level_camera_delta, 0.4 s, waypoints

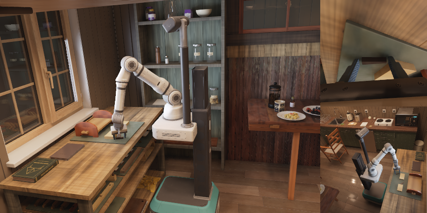R -354 811 1839, -12 85 52, -97 1 -23, 66. Base. Camera 839, -2 31 95, 100 7 0

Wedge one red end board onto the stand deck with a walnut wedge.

R500500500500500500478 B500500500
